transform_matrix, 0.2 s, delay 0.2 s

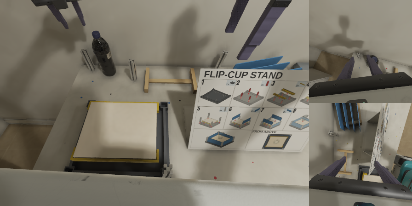R 499 -200 1118, 0 0 -100, -100 0 0, 115. L 656 329 1075, 47 23 -85, 43 -90 -1, 50. Base. Head 3 56. Camera 141 4 1331, 56 3 -83, 5 -100 0
right matrix: 0.004 -1.000 -0.001 0.499 -1.000 -0.004 0.000 -0.200 0.000 0.001 -1.000 1.118; gripper: 0.115
left matrix: 0.772 0.426 0.471 0.656 0.361 -0.905 0.227 0.329 0.523 -0.005 -0.852 1.075; gripper: 0.050
base: 0.000 0.000 0.000
head: 0.052 0.979

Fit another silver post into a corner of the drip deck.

right matrix: 0.004 -1.000 -0.002 0.500 -1.000 -0.004 -0.001 -0.199 0.001 0.002 -1.000 1.118
left matrix: 0.840 0.150 0.522 0.706 0.122 -0.989 0.087 0.366 0.529 -0.010 -0.848 1.012
head: 0.051 0.978
